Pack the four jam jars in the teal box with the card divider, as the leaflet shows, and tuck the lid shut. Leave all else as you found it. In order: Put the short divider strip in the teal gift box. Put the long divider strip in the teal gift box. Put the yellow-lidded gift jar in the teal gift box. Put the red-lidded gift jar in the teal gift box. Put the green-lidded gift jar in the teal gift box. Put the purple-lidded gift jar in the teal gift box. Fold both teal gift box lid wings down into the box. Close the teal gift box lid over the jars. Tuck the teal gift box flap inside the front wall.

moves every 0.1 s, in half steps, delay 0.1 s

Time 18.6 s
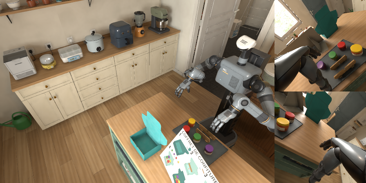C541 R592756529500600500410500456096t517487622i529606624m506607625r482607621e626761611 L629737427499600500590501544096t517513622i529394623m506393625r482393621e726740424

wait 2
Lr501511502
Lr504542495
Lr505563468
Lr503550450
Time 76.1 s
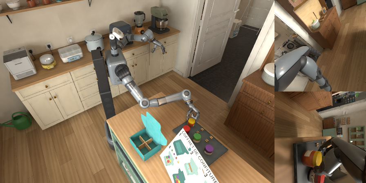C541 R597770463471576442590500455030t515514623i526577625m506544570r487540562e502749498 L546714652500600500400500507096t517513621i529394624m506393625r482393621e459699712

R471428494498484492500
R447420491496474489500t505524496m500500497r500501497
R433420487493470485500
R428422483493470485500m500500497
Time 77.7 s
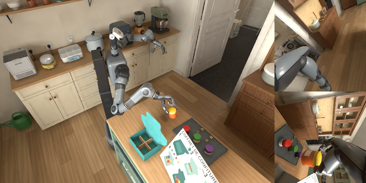C541 R544707440542563434590480538031t516514623i526577625m506545564r487542557e445744478 L546714652500600500400500507096t517513621i529394624m506393625r482393621e459699712

R429444440488478510500
R428450436489478512500
R427460433490478514500
R426474431488478516500
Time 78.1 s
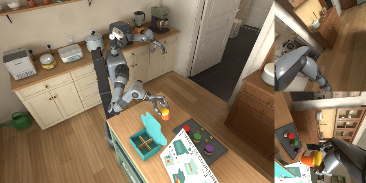C541 R529696426548560436583491555031t516514623i526577625m506545564r487542557e442735473 L546714652500600500400500507096t517513621i529394624m506393625r482393621e459699712

R429500432491476519500
R433530439496474520500
R445560456500472519500
R458580473503472518500
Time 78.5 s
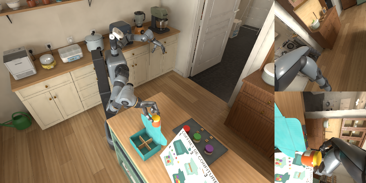C541 R514698413551564443572505570031t516514623i526577625m506545564r487542557e440729470 L546714652500600500400500507096t517513621i529394624m506393625r482393621e459699712

R469596489509472514500e478506509
R479602500511474509500e469508514
R490602509511476507500e481516514
R498600515510476505500e493520513
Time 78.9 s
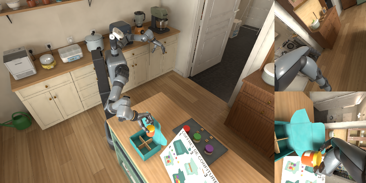C541 R508720411555572458555506583031t516514623i526577625m506545564r487542557e435731473 L546714652500600500400500507096t517513621i529394624m506393625r482393621e459699712

R508600519509476503500e488512510
R515600521509476503500e492508507
R520590519507478502500
R524578518504480501500
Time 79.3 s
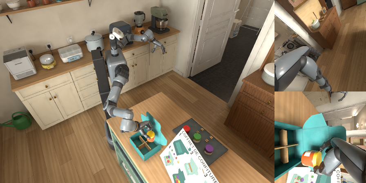C541 R511742415560576474539501592031t516514623i526577625m506545564r487542557e435734475 L546714652500600500400500507096t517513621i529394624m506393625r482393621e459699712

R516546512503486501500
hold
hold
hold
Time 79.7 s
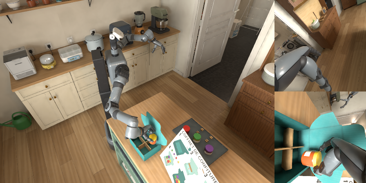C541 R514751417561577480531500595031t516514623i526577625m506545564r487542557e437736475 L546714652500600501400500507096t517513621i529394624m506393625r482393621e459699712

hold
Rt505525496m500500499r500501500
R499516496
R496542493
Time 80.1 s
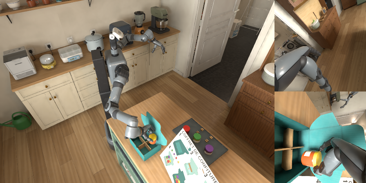C541 R513751417561577480531500595031t517513623i526577625m506545563r486542557e437736475 L546714652500600500400500507096t517513621i529394624m506393625r482393621e459699712

R496566493
R499578496
R500568500
R498548501
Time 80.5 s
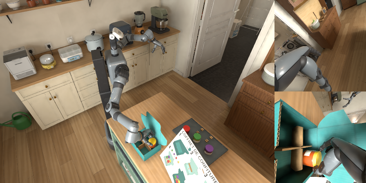C541 R513766415561577480531500595031t517513624i526577625m506545563r486543557e439740477 L546714652500600500400500507096t517513621i529394624m506393625r482393621e459699712

R499524503
hold
R500500500t502513499i499487498
Rt501500500i500499500
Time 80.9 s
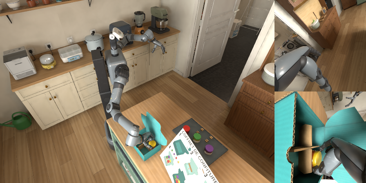C541 R513770415561577480531500595031t517513624i526577625m506545563r486543557e439741478 L546714652500600500400500507096t517513621i529394624m506393625r482393621e459699712

Rt500499500i500501500
Rt500499500i500501500
Rt500498500i500501500
Rt500497500i500502500
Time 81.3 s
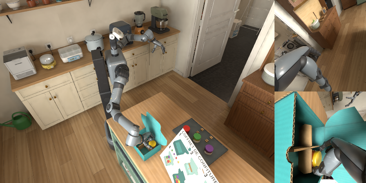C541 R513770415561577480531500595035t517511624i526579625m506545563r486543557e439741478 L546714652500600500400500507096t517513621i529394624m506393625r482393621e459699712

Rt500497500i500503500
hold
Rt501500500m500499504r500499504
Rt500501500m500500506r500498506
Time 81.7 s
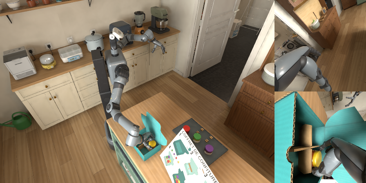C541 R513770415561577480531500595039t517508624i527582625m506545563r486543557e439741478 L546714652500600500400500507096t517513621i529394624m506393625r482393621e459699712

Rm500501507r500498507
Rm500500506r500499505
Rt500501500m500499505r500500504
R498486501m500499504r500500502
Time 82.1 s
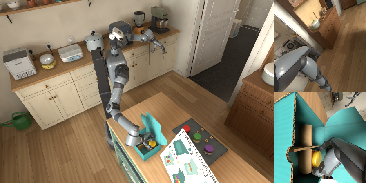C541 R513770415561577480531500595038t517509624i527582625m506544572r487540565e439741478 L546714652500600500400500507096t517513621i529394624m506393625r482393621e459699712

R498460501
R499432496499502498500t500494500i501507500
R498416494501508497500t500493500i501508500e488474489
R492416488505516494500
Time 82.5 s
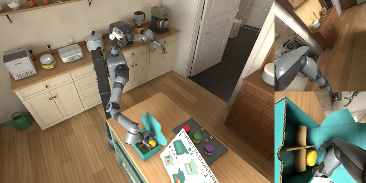C541 R513760415561576479533500594042t517507624i527586625m506544575r487540566e437738476 L546714652500600500400500507096t517513621i529394624m506393625r482393621e459699712

R485424478507526489500
R482426468509532487500
R481418464507532483500
R483408465509532481500
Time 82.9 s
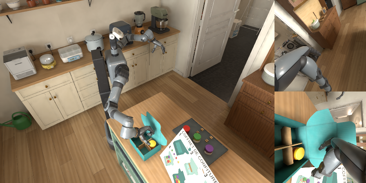C541 R509742409562573471551492586048t517503624i527590625m506544575r487540566e435736476 L546714652500600500400500507096t517513621i529394624m506393625r482393621e459699712

R485402471509532481500
R492398480507532483500
R501398491507532483500
R512404505507532483500e487500504
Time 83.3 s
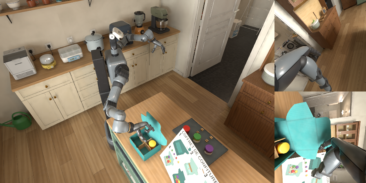C541 R507720404563566460567479571048t517503624i528590625m506544575r487540566e433734475 L546714652500600500400500507096t517513621i529394624m506393625r482393621e459699712

R525412520505534484500
R537426532506534486500
R548444546506534486500
R561464556506534486500
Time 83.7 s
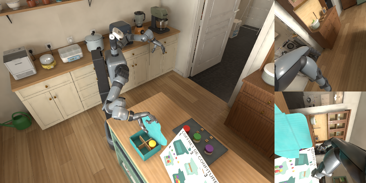C541 R513702409559561448580467551048t517503624i528590625m506544575r487540566e431736477 L546714652500600500400500507096t517513621i529394624m506393625r482393621e459699712

R572484564507534487500
R578502568509534489500
R582520569512534490500
R583534564514532491500e544542514
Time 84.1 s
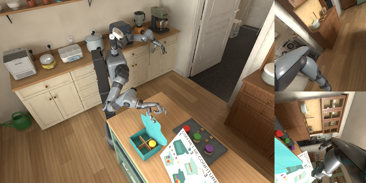C541 R528700423549560437586457527048t517503624i528590625m506544575r487540566e432743481 L546714652500600501400500507096t517513621i529394624m506393625r482393621e459699712

R583544560517530493500
R579552551520530496500
R574558542521530500500
R568560538521530502500
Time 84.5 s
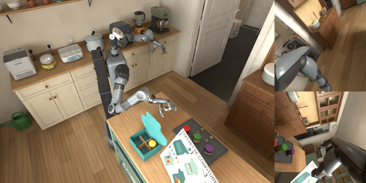C541 R546711435538567436587451500048t517503624i528590625m506544575r487540566e447751484 L546714652500600501400500507096t517513621i529394624m506393625r482393621e459699712

R562560531522530504500
R558558526525528505500
R555558521525526505500
R548558514523526507500
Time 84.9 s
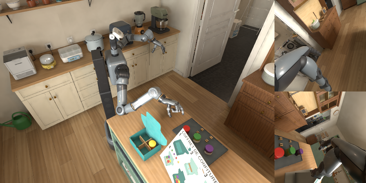C541 R559725441522579443586456472048t517503624i528590625m506544575r487540566e462754485 L546714652500600501400500507096t517513621i529394624m506393625r482393621e459699712

R545556511524526509500
R543554510526526509500
R540552507524526509500
R539550505524526509500
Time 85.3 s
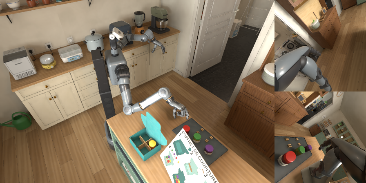C541 R568738444507590456580469449048t517503624i528590625m506544575r487540566e476754488 L546714652500600501400500507096t517513621i529394624m506393625r482393621e459699712

R536550501524526509500
R535550499524526509500
R533548498522526510500
R533548498520526511500
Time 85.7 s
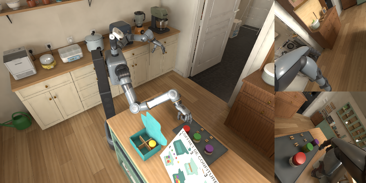C541 R575749444493596473569486429048t517503624i528590625m506544575r487540566e489752491 L546714652500600500400500507096t517513621i529394624m506393625r482393621e459699712

R535550498520526511500
R529540499515520508500
hold
hold
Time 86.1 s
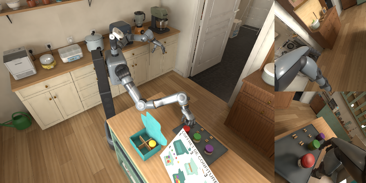C541 R582759444483598488556500417048t517503624i528590625m506544575r487540566e498749494 L546714652500600500400500507096t517513621i529394624m506393625r482393621e459699712

R498498501
R498500501500500500500
hold
hold
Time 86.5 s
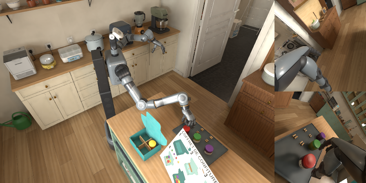C541 R581759444483598488556500417048t517503624i528590625m506544575r487540566e498749494 L546714652500600500400500507096t517513621i529394624m506393625r482393621e459699712

R499528496
R496554495t500502500i500498500
R494560495t500504500i500496500
R497550499t500504500i500496500
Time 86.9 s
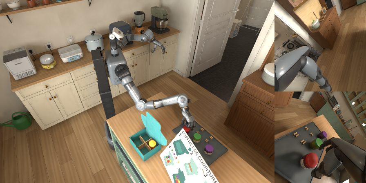C541 R581766443483598488556500417046t517504624i527589625m506544575r487540566e495752495 L546714652500600500400500507096t517513621i529394624m506393625r482393621e459699712

R500528500t500504500i500496500
Rt500504500i500495500
hold
Rt500503500i500495500
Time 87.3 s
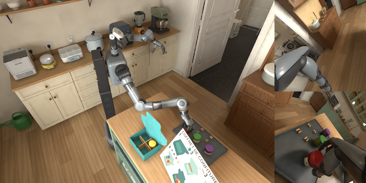C541 R581771443483598488556500417039t517509624i527583625m506544575r487540566e494753496 L546714652500600500400500507096t517513621i529394624m506393625r482393621e459699712

R500500500t500503500i500495500
Ri500495500
Rt500503500i500495500
Rt500499500i500499500
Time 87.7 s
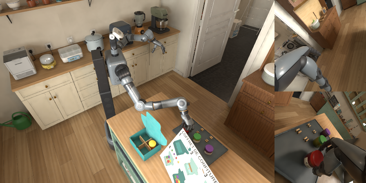C541 R581771443483598488556500417033t517511624i526578625m506544575r487540566e494753496 L546714652500600500400500507096t517513621i529394624m506393625r482393621e459699712

Rt500507500i499491499m500500499r500500499
Rt501517498i499483496m500500497r500500497
Rt501524496i498477494
Rt502523496m500500497r500500497
Rt503525496i498477494m500500497r500500497
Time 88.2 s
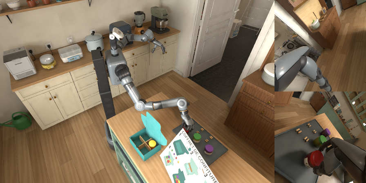C541 R581771443483598488556500417030t515513623i526575625m506544572r487540563e494753496 L546714652500600500400500507096t517513621i529394624m506393625r482393621e459699712

Rt505525496i498476494m500500497
R496486501499498498500m500500497r500500497e493496492
R490466503499496498500
R473454506496488493500m500500497r500501497
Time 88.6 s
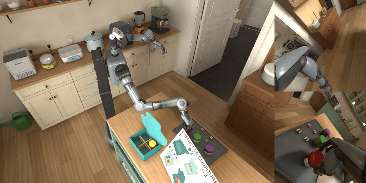C541 R580770443483598487557499418030t515513623i526575625m506544568r487540560e493752494 L546714652500600500400500507096t517513621i529394624m506393625r482393621e459699712

R447460512492478488500
R428466512489472485500m500500497r500501498
R419462510489468485500
R416454507489468485500
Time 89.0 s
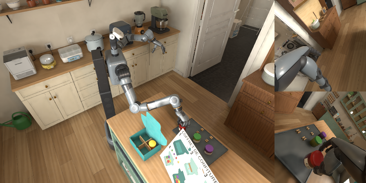C541 R569761446495598479570488430030t515513624i526575625m506544565r487542557e474759493 L546714652500600500400500507096t517513621i529394624m506393625r482393621e459699712

R417444503490468486500t505525496m500501499r500501499
R419432496490468488500
R427422487491468492500
R435414480492468496500
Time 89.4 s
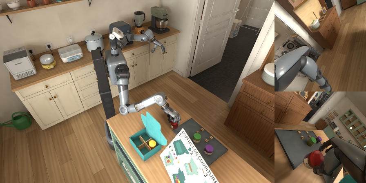C541 R552748446511595471583475450031t516513624i526575625m506545564r486543556e456760492 L546714652500600500400500507096t517513621i529394624m506393625r482393621e459699712

R444410474495470497500
R452406467496474499500
R459404462497478503500e502452447
R466404458497480505500
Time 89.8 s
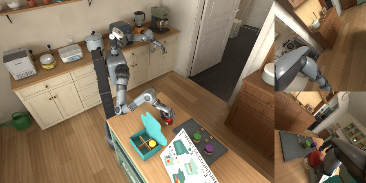C541 R540728440518594470592473471031t516513624i526575625m506545564r486543556e453752483 L546714652500600500400500507096t517513621i529394624m506393625r482393621e459699712

R473404454497482505500
R477404446500484506500
R482408441500486508500
R484412434501486510500
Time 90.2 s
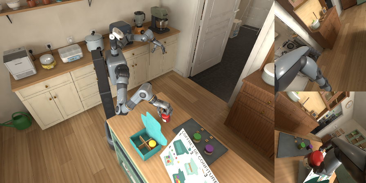C541 R535707429517594471596477484031t516513624i526575625m506545564r486543556e459736471 L546714652500600500400500507096t517513621i529394624m506393625r482393621e459699712

R484420428500488513500
R479436419502492514500
R474460410502496514500t506526496
R465498414502504514500
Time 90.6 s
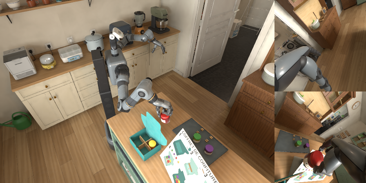C541 R531692413511596474599487492031t516513624i526575625m506545564r486543556e465715464 L546714652500600500400500507096t517513621i529394624m506393625r482393621e459699712

R457542428504512511500
R449572445503518510500
R449588463502520508500
R450594480502520506500t503525495e457564516
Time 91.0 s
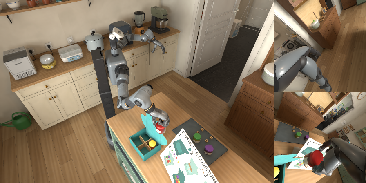C541 R521702398501597477598495483031t518513624i526575625m506545564r486543556e461719465 L546714652500600500400500507096t517513621i529394624m506393625r482393621e459699712

R451598492501522504500
R453596502503522503500
R452596508503520503500
R454596514503518501500
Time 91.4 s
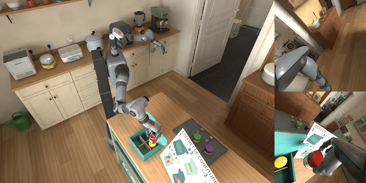C541 R510723397495598479594498467031t517513624i526575625m506545564r486543556e452735471 L546714652500600501400500507096t517513621i529394624m506393625r482393621e459699712

R456594520503516501500
R460590525503510501500
R463580530501506502500
R473556527
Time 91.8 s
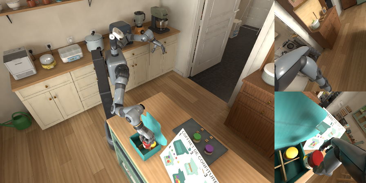C541 R500744401492598481591499458031t517513624i526575625m506545564r486543556e444749482 L546714652500600501400500507096t517513621i529394624m506393625r482393621e459699712

R488526514
hold
hold
R496520501
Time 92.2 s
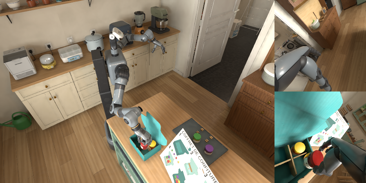C541 R498749403491598481590500457031t517513624i526575625m506545564r486543556e443751484 L546714652500600500400500507096t517513621i529394624m506393625r482393621e459699712

R492544502
R494558502
R498562501
R502562499
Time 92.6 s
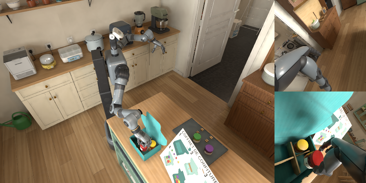C541 R497759403491598481590500457031t517513624i526575625m506545564r486543556e441755489 L546714652500600500400500507096t517513621i529394624m506393625r482393621e459699712

R503554501
R501540502
R501526502
R498510501
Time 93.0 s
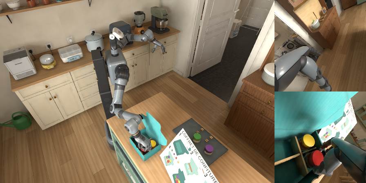C541 R497770403491598481590500457031t517513624i526575625m506545564r486543556e441758493 L546714652500600500400500507096t517513621i529394624m506393625r482393621e459699712

R498502501t503519498i499482496
Rt501506499i499494499
Rt500499500i500501500
Rt500499500i500501500
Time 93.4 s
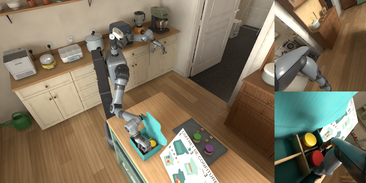C541 R497771403491598481590500457034t517511623i526577625m506545564r486543556e441758493 L546714652500600500400500507096t517513621i529394624m506393625r482393621e459699712

Rt500499500i500501500
Rt500498500i500502500
Rt500496500i500505500m500500502r500499502
Rt500497500m500499505r500499505
Rt500501500m500498507r500498506
Rm500499507r500498506
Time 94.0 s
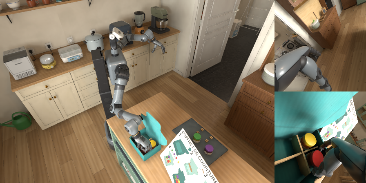C541 R497771403491598481590500457039t516508624i527582625m506544568r487541561e441758493 L546714652500600500400500507096t517513621i529394624m506393625r482393621e459699712

Rm500500506r500499505
Rr500500504
hold
hold
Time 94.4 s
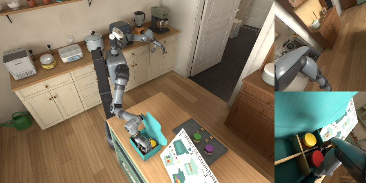C541 R497771403491598481590500457037t517510624i527582625m506543574r487540566e441758493 L546714652500600500400500507096t517513621i529394624m506393625r482393621e459699712

R500472500
R499442498t500497500i500504500
R501414497501502497500t500493500i501508500
R504400499503506495500
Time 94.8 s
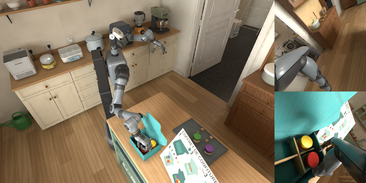C541 R497760403492598481590499456042t517507624i527586625m506543574r487540566e441755489 L546714652500600500400500507096t517513621i529394624m506393625r482393621e459699712

R510392499506512492500
R519394500509516489500i500501500
R528396504508518485500
R533398506507518483500
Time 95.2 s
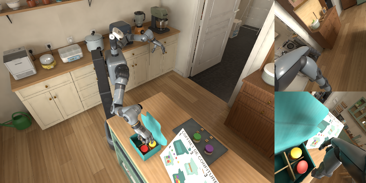C541 R501737404498599487584494447048t516503623i528590625m506543574r487540566e447747480 L546714652500600500400500507096t517513621i529394624m506393625r482393621e459699712

R536398510509518481500
R540402515508518479500
R544404522504518480500
R547410531502518479500
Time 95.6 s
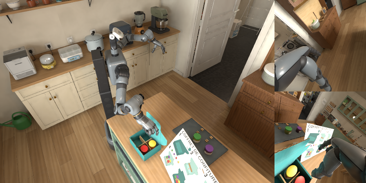C541 R511715407512599491575485435048t516503623i528590625m506543574r487540566e455740474 L546714652500600500400500507096t517513621i529394624m506393625r482393621e459699712

R552424545499518475500
R556438558494518475500
R559468570488516474500
R564500577483514474500
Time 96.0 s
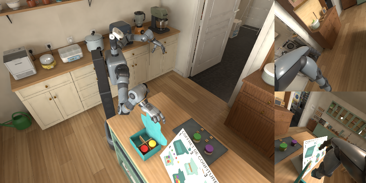C541 R523702419529594484561469428048t516503623i528590625m506543574r487540566e462742475 L546714652500600501400500507096t517513621i529394624m506393625r482393621e459699712

R564534572485510478500
R565556561488508483500
R569570548496508489500
R571574534502510493500
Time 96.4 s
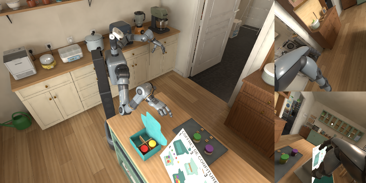C541 R538713432540588474551455426048t516503623i528590625m506543574r487540566e462756487 L546714652500600501400500507096t517513621i529394624m506393625r482393621e459699712

R576576522508510500500
R579574511512510505500
R582572502518510509500
R584568495521510512500
